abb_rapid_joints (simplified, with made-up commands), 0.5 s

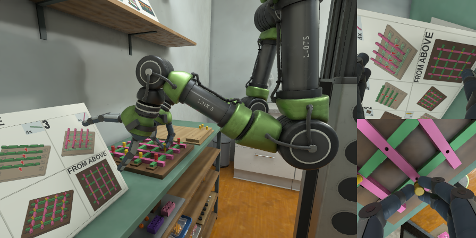R joints -31 4 108 12 -80 159, 448 24 78, -6 -8 -100, -60 -80 10, 2, tips 0 -10 146, 12 11 147, -12 9 147. L joints 12 -15 135 0 -104 0, 471 302 166, 81 17 -56, -55 -12 -83, 126, tips 0 75 145, 12 -74 147, -12 -74 147. Torso joints 663. Base. Camera 101 659 336, 40 -89 -21, -91 -41 0
T_ROB_R: MoveAbsJ [-31.4,3.9,108.2,12.2,-79.8,159.4], v10, fine, tool0;
T_ROB_R: g_MoveTo 2.4;
T_ROB_R: Set_thumb [0.0,-9.8,145.5];
T_ROB_R: Set_index [11.5,10.7,146.9];
T_ROB_R: Set_middle [-11.5,8.6,146.9];
T_ROB_L: MoveAbsJ [11.7,-15.3,135.3,0.0,-104.2,0.2], v10, fine, tool0;
T_ROB_L: g_MoveTo 126.1;
T_ROB_L: Set_thumb [0.0,75.2,145.4];
T_ROB_L: Set_index [11.5,-74.1,146.5];
T_ROB_L: Set_middle [-11.5,-74.1,146.5];
Set_torso [662.5];
Set_base [0.0,0.0,0.0];

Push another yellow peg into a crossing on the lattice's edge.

T_ROB_R: MoveAbsJ [-31.7,2.7,108.5,11.5,-77.1,158.9], v20, fine, tool0;
T_ROB_R: g_MoveTo 0.0;
T_ROB_R: Set_thumb [0.0,-2.7,142.9];
T_ROB_R: Set_index [11.5,4.0,144.6];
T_ROB_R: Set_middle [-11.5,2.8,144.4];
Set_base [0.0,-0.2,0.0];
